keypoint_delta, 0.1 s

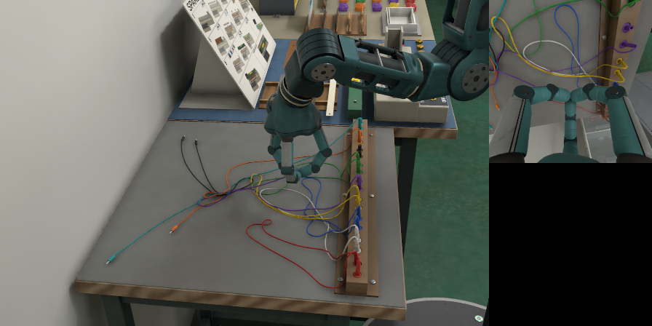R 60 597 873, 5 99 -15, 65 -14 -74, 3, tips 0 -10 136, 8 5 136, -9 5 137. Base. Camera 677, -3 54 84, 100 6 0

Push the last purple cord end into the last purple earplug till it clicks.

R520499501534496550535498566t500505496i493496495m507495494 B500500500
